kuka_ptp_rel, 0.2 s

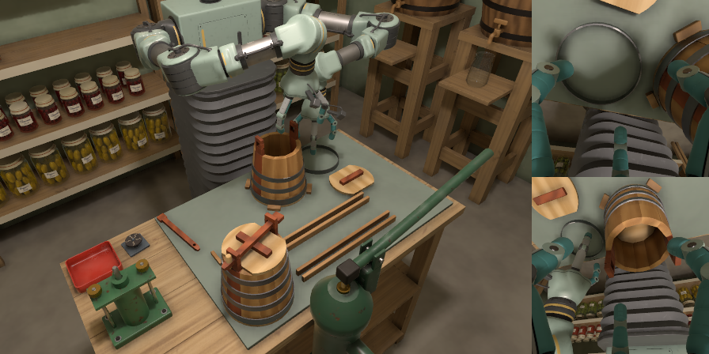R joints 98 7 -78 74 -124 134 -29, 489 20 297, -19 4 -98, -63 -77 9, 109, tips 0 -63 147, 54 31 147, -54 31 147. L joints 88 41 -98 128 -130 97 21, 398 149 115, 6 -4 -100, 79 -61 7, 110, tips 0 63 147, 54 -31 147, -54 -31 147. Torso joints 378. Base. Camera 1245 -475 856, -67 35 -65, 49 87 -4

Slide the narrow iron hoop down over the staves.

R: PTP_REL {A1 -1.56, A2 -2.84, A3 3.43, A4 5.92, A5 -2.44, A6 1.99, A7 17.56}
R: GRIP(109.6)
L: PTP_REL {A1 1.47, A2 1.78, A3 -3.51, A4 -3.63, A5 1.97, A6 -3.17, A7 -17.09}
L: GRIP(110.4)
